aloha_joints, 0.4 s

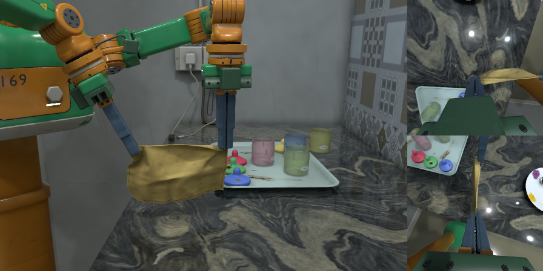R joints 124 3 -103 114 96 -51 -125, 292 106 145, 23 37 -90, 85 -53 0, 2. L joints 118 53 -108 92 106 -94 4, 381 244 148, 0 0 -100, -53 -85 0, 1. Torso joints 798. Camera 841 -220 327, -72 65 -25, 67 74 0
[2.053, 0.932, -1.890, 1.603, 1.853, -1.635, 0.074, 0.02, 2.165, 0.058, -1.793, 1.993, 1.671, -0.892, -2.180, 0.02, 0.798]

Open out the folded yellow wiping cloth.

[1.890, 0.799, -1.941, 1.473, 1.808, -1.454, 0.053, 0.00, 2.032, 0.080, -1.959, 1.935, 1.573, -0.815, -2.274, 0.00, 0.800]
